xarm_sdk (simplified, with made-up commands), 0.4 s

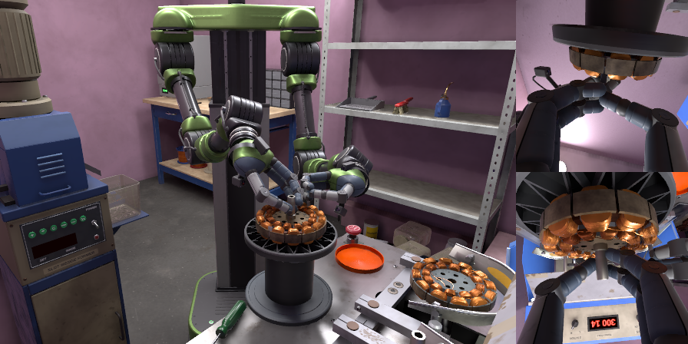R 796 113 202, 51 60 -61, -77 64 0, 8, tips 0 -14 145, 12 13 147, -12 9 147. L 752 154 203, 58 -81 0, 81 58 0, 0, tips 0 6 129, 12 -4 130, -12 -4 130. Camera 1413 37 480, -94 3 -33, 3 100 0
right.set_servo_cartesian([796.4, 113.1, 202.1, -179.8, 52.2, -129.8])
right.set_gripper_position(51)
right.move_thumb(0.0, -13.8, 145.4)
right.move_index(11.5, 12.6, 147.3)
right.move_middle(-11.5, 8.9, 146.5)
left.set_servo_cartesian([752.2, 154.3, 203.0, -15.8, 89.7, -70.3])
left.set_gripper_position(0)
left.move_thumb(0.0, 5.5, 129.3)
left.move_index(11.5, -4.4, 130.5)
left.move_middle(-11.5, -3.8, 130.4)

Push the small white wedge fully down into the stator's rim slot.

right.set_servo_cartesian([795.5, 114.3, 202.3, -179.8, 52.2, -129.7])
right.set_gripper_position(0)
right.move_thumb(0.0, -5.5, 142.3)
right.move_index(11.5, 8.7, 146.3)
right.move_middle(-11.5, 7.5, 145.7)
left.set_servo_cartesian([752.3, 154.6, 197.0, -40.1, 89.8, -94.6])
left.move_thumb(0.0, 4.3, 128.7)
left.move_index(11.5, -3.2, 129.8)
left.move_middle(-11.5, -2.2, 129.4)
